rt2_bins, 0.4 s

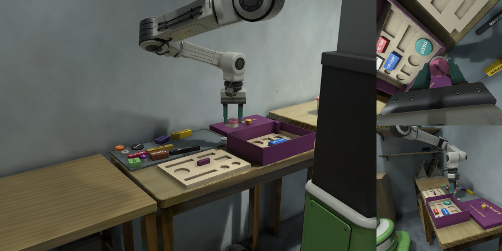R 663 -107 111, 0 0 -100, 44 90 0, 45. Base. Camera -523 523 535, 89 -33 -31, -36 -93 -2

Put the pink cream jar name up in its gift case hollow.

0 105 68 129 129 128 109 141 128 128 128
